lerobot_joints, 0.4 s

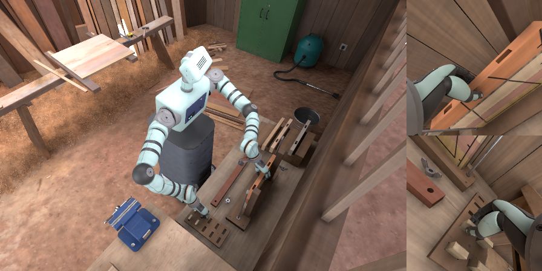R joints 77 84 -117 113 14 -37 120, 443 -371 44, 0 0 -100, 100 0 0, 6, tips 12 30 105, 17 49 105, 4 49 105. L joints 85 11 -57 68 64 -104 102, 604 -79 229, 4 1 -100, -100 -5 -4, 17, tips 12 -30 105, 17 -60 104, 4 -60 105. Torso joints 216. Base. Camera 710 -736 1286, -38 51 -77, 80 60 0
{"right_j1.pos": 76.7, "right_j2.pos": 83.7, "right_j3.pos": -116.6, "right_j4.pos": 113.2, "right_j5.pos": 13.6, "right_j6.pos": -37.2, "right_j7.pos": 120.0, "right_grip.pos": 8, "right_thumb_x.pos": 11.9, "right_thumb_y.pos": 30.1, "right_thumb_z.pos": 104.6, "right_index_x.pos": 16.7, "right_index_y.pos": 48.5, "right_index_z.pos": 104.9, "right_middle_x.pos": 4.4, "right_middle_y.pos": 49.0, "right_middle_z.pos": 104.7, "left_j1.pos": 84.7, "left_j2.pos": 10.9, "left_j3.pos": -56.8, "left_j4.pos": 68.3, "left_j5.pos": 64.0, "left_j6.pos": -104.1, "left_j7.pos": 101.9, "left_grip.pos": 22, "left_thumb_x.pos": 11.8, "left_thumb_y.pos": -29.9, "left_thumb_z.pos": 105.0, "left_index_x.pos": 17.0, "left_index_y.pos": -59.7, "left_index_z.pos": 104.2, "left_middle_x.pos": 4.2, "left_middle_y.pos": -60.3, "left_middle_z.pos": 104.9, "t1.pos": 215.6, "forward.pos": 0.0, "left.pos": 0.0, "turn_left.pos": 0.0}

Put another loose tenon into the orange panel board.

{"right_j1.pos": 76.7, "right_j2.pos": 83.7, "right_j3.pos": -116.5, "right_j4.pos": 113.1, "right_j5.pos": 13.6, "right_j6.pos": -37.2, "right_j7.pos": 120.0, "right_grip.pos": 0, "right_thumb_x.pos": 12.2, "right_thumb_y.pos": 38.1, "right_thumb_z.pos": 102.3, "right_index_x.pos": 16.6, "right_index_y.pos": 43.9, "right_index_z.pos": 103.4, "right_middle_x.pos": 4.4, "right_middle_y.pos": 45.5, "right_middle_z.pos": 103.2, "left_j1.pos": 84.0, "left_j2.pos": 10.5, "left_j3.pos": -57.4, "left_j4.pos": 67.6, "left_j5.pos": 62.8, "left_j6.pos": -102.7, "left_j7.pos": 101.6, "left_grip.pos": 3, "left_thumb_x.pos": 12.2, "left_thumb_y.pos": -42.7, "left_thumb_z.pos": 100.7, "left_index_x.pos": 16.9, "left_index_y.pos": -53.0, "left_index_z.pos": 102.7, "left_middle_x.pos": 4.4, "left_middle_y.pos": -53.8, "left_middle_z.pos": 103.1, "t1.pos": 215.7, "forward.pos": 0.0, "left.pos": 0.0, "turn_left.pos": 0.0}
